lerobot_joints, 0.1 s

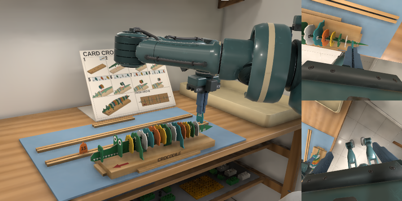R joints 118 7 -90 81 -63 97 -104, 415 39 329, 0 0 -100, 0 -100 0, 110. L joints 42 92 -45 132 88 -87 90, 305 359 129, 1 1 -100, 75 -66 0, 2. Torso joints 372. Base. Camera -684 311 469, 93 21 -31, 24 -97 4
{"right_j1.pos": 117.8, "right_j2.pos": 6.5, "right_j3.pos": -90.4, "right_j4.pos": 80.7, "right_j5.pos": -63.0, "right_j6.pos": 97.0, "right_j7.pos": -104.2, "right_grip.pos": 100, "left_j1.pos": 41.7, "left_j2.pos": 91.6, "left_j3.pos": -44.5, "left_j4.pos": 132.3, "left_j5.pos": 88.1, "left_j6.pos": -87.0, "left_j7.pos": 90.0, "left_grip.pos": 2, "t1.pos": 371.9, "forward.pos": 0.0, "left.pos": 0.0, "turn_left.pos": 0.0}

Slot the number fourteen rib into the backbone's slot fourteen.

{"right_j1.pos": 117.9, "right_j2.pos": 6.5, "right_j3.pos": -90.4, "right_j4.pos": 80.7, "right_j5.pos": -63.0, "right_j6.pos": 97.0, "right_j7.pos": -104.2, "right_grip.pos": 100, "left_j1.pos": 41.7, "left_j2.pos": 91.4, "left_j3.pos": -44.5, "left_j4.pos": 132.3, "left_j5.pos": 87.9, "left_j6.pos": -87.1, "left_j7.pos": 90.0, "left_grip.pos": 0, "t1.pos": 371.9, "forward.pos": 0.0, "left.pos": 0.0, "turn_left.pos": 0.0}
